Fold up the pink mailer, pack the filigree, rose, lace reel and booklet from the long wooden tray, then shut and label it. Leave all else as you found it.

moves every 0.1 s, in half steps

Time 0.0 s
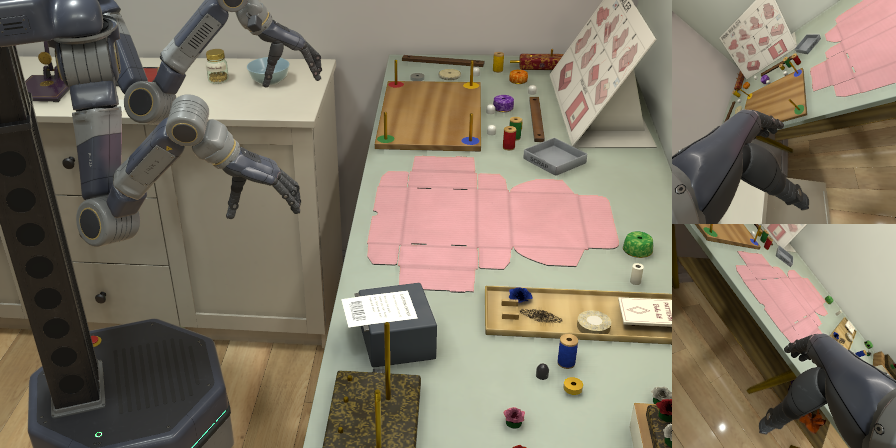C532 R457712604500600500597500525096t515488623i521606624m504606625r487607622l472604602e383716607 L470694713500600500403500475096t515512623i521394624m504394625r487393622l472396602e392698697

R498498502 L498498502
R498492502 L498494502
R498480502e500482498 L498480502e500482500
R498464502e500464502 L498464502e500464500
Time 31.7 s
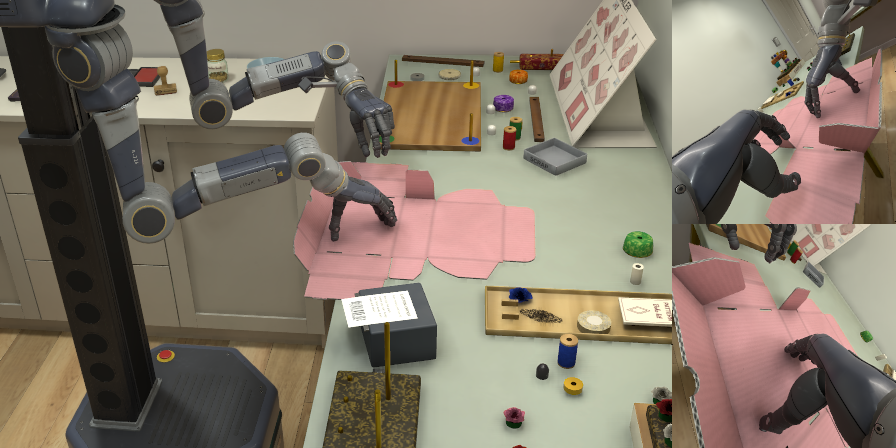C532 R503739626502600501587497549096t516490623i521606624m504606626r487607621l473603603e408704591 L512723679518590460456544578050t515486624i524421625m506420625r490460566l478461559e424704707

Rm498502500 L438516574480490495500
L438524570482490498500
L444546553488494498500
L455568532
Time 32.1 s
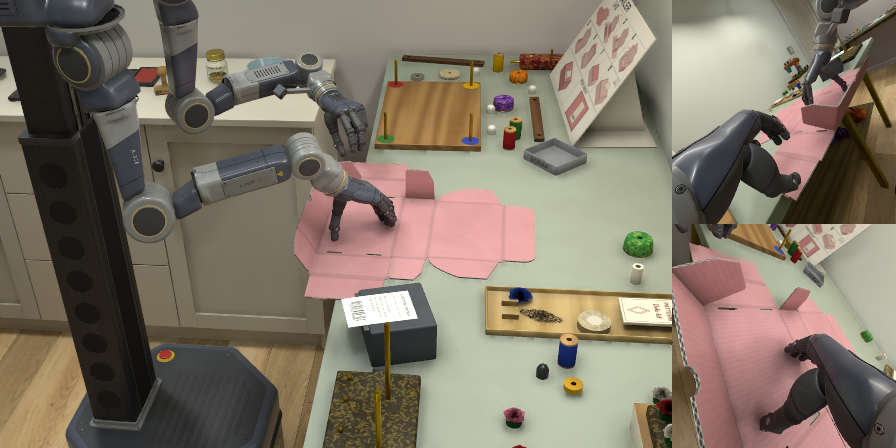C532 R503739626502600501587498549096t515490623i521606624m504607625r487607621l473603603e408704591 L499731692523584451453553570050t515486624i524421625m506420625r490460566l478461559e412706704

Rm499502500 L474572513
L497564504
L531540492
L557510483
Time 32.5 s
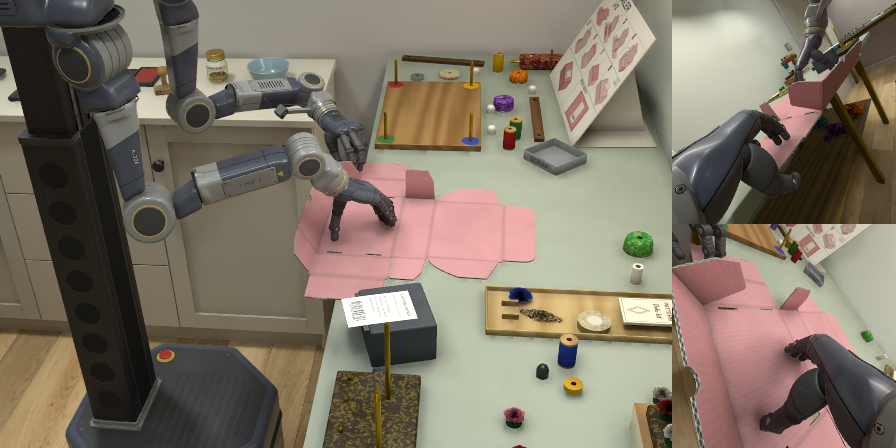C532 R503739626502600501587498549096t515490623i521606624m504607625r487607621l473603603e408704591 L501742692522584451453553570050t515486624i524421625m506420625r490460566l478461559e412706704

L547468484
L522432489
L506414485
Rm500501501 L501412474t499498500
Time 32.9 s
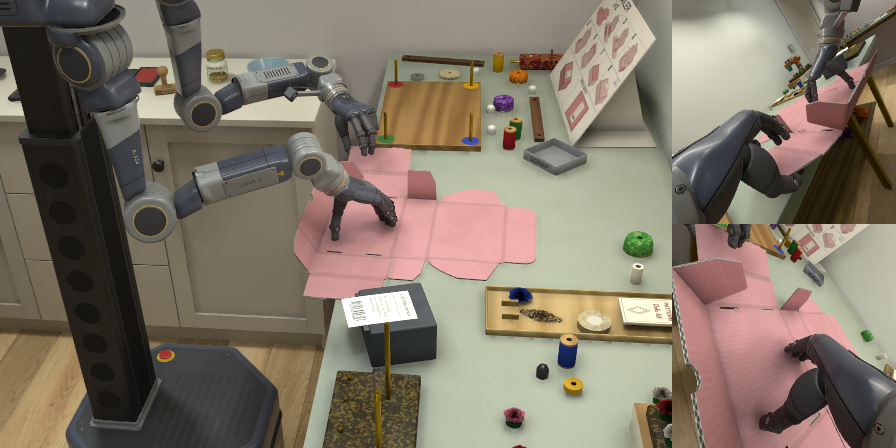C532 R503739626502600501587498549096t516491623i521606624m503608625r487607621l473603603e408704591 L506727689522585452453553571052t516488624i524421625m506420625r490460566l478461559e416705705

Rt500501501 L497418459t499497500
Rm501500501 L493424447
Rt499501500 L489434434t499496500
Rm502500501 L486446427
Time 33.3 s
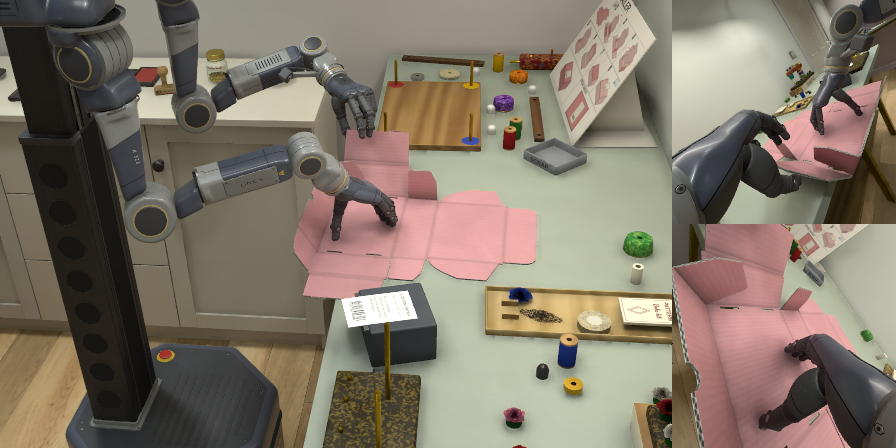C532 R503739626502600501588498548096t517491623i521606624m503608625r487607621l473603603e408704591 L505712676522585452453553571052t515487624i524421625m506420625r490460566l478461559e414705705

Rt498501500m502499501 L484462421
L484474423
L491486450t500497500
L496496481
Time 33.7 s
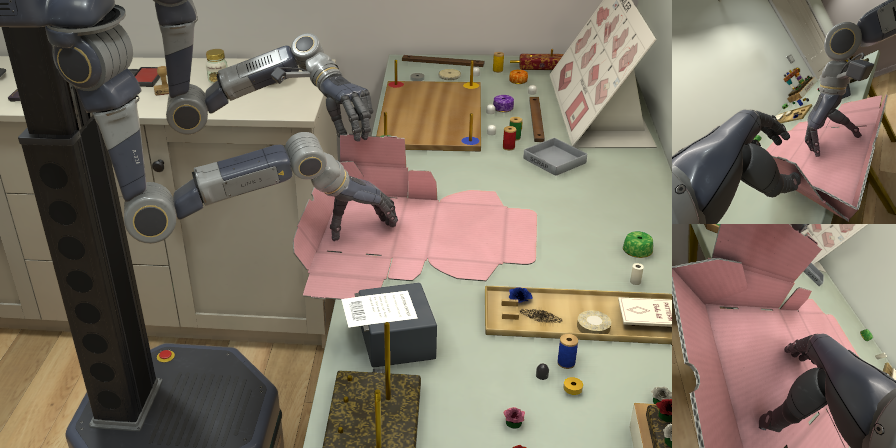C532 R503739626502600501588498548096t517491623i521606624m503608625r487607621l473603603e408704591 L502707664522585452453553571050t514486624i524421625m506420625r490460566l478461559e410706704

Rm502498501 Lt500497500
Rt497501500
hold
Rm502497501 Lt501498500
hold
Rt497501500
hold
hold
Rt496502500m502497501
Rm502496501 Lt501499500
Rm503496501
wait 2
Rm503495501
hold
Rt496502500
Rm502495501 L499492504t501500500
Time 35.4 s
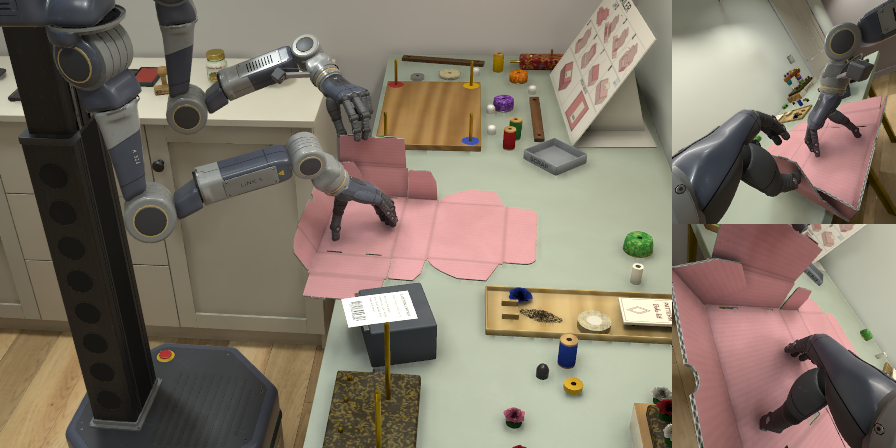C532 R504739626502600501588498548096t516491623i521606624m505607625r487607621l473603603e408704591 L502707664522585451453553571050t515485624i524421625m506420625r490460566l478461559e410706704

L505462525
R494508499 L509442536502498500500t501505500i500495500m500496500
R494482499m500496502 L513468508513496506500t501515500i500487500m500487500
R495452495500500502500 L514506472525494511500t500525499i500479500m500479500
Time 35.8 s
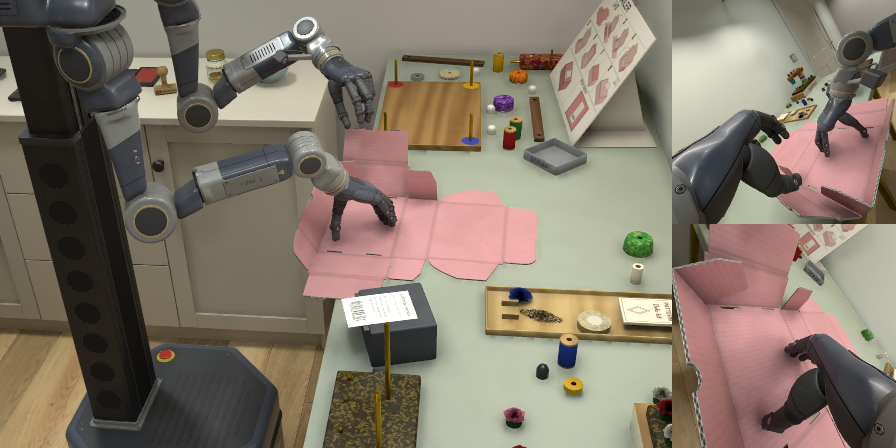C532 R503738626500600500588499548096t512492623i521606624m506604626r487607621l473603603e408704591 L504700668521587455451549572059t516490625i524416626m506416626r490460566l478461559e417705705

R492422481504506501500t502497500m499501500 L510520455529492512500t500520499i500478499m500478500
R488420468506510499500t503496500m498503499 L508518459527492510500t499514498
R491450479504506499500t503496500 L503508476518494504500
R495484493m499502499e503500508
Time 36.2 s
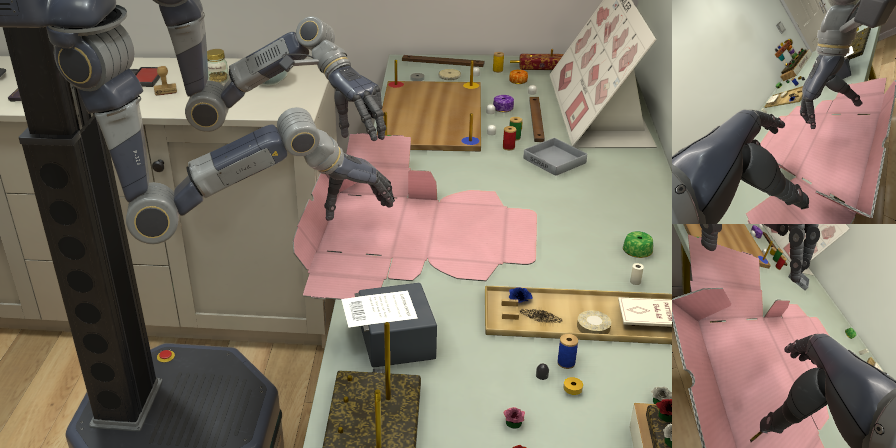C532 R501724622501600503590497544096t515489623i521606624m504605626r487607621l473603603e409703590 L506704661516595473444531577096t515512623i524394624m506394626r490460566l478461559e422705705

Rm500501500e502502518 L500500502500500500500
hold
R496496499502502500500t500510501i500496501m500495500r500495500l500496502e498502518 L498502498500500500500
R480474481506508499500t500518501i500488501m500488500r500487500l500490505 L501512480511496506500
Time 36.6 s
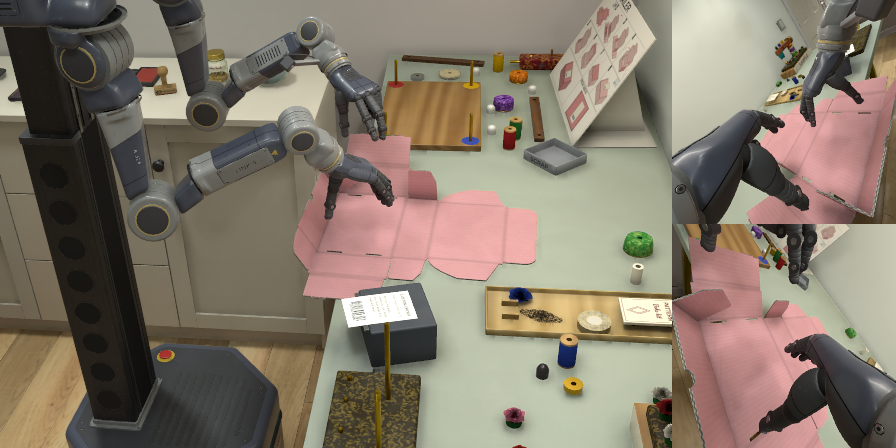C532 R501723622501600504590497544096t515490623i521605624m504605625r488606621l473602603e409704594 L506704661516595473444531577096t515513623i524394624m506394626r490460566l478461559e422705705

R460456468511514495500i500490501m500488500l500490505 L505524464523494511500
R438470463517518492500t500514500i500488500m500488500r500488500l500489504 L504532454523496511500
R421498469521520491500t500513500i500489500m500488500r500488500l500489502 L503538450519498511500e530494500
R411512472522522489500t500507501i500488500m500488500r500487500l500489501 L500544452515500510500
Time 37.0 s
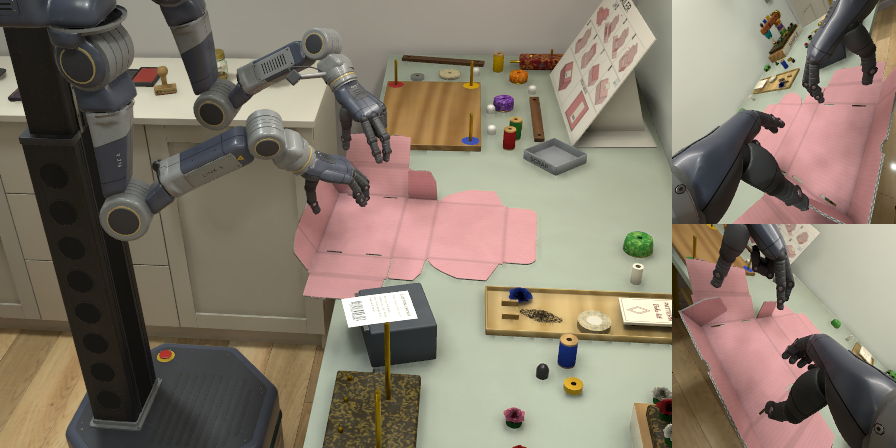C532 R489718615507599515594488531065t515510624i521589625m504590625r488590621l473587610e393706599 L507711652508599489440514579096t515513623i524394624m506394626r490460566l478461559e429704705

R409516474522522487500t500506500i500488500m500488500r500488500l500496500 L500546458515500510500
R410518476522520489500t500505500i500499500m500500499r500496500 L497550461513500510500
R410520476522520489500t501516498i500496500m500499500r500498500l500501500 L498554469511500508500
R410520476524522489500t499500500m500499500r500498500l500497500e393438562 L499560480
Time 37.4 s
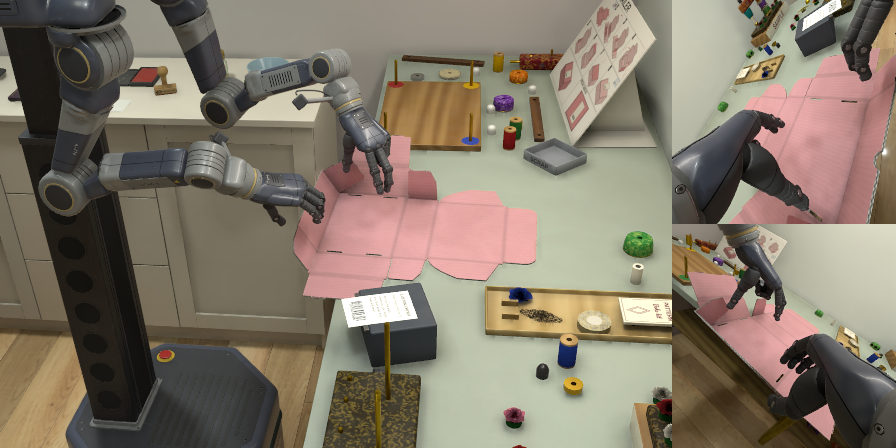C532 R470721610521593529596475512048t515519624i521582626m504583625r488580621l473583609e365698615 L507723644501600499439501579096t515513623i524394624m506394626r490460566l478461559e433702703

R413522474522520489500t500507499i500491499m500493500 L497562490502500502500
R432534477519518490500t499493501i500498500m500496500 L496562497500500500500
R460550479515514492500 L498556500
R500568482508508497500 L500550502
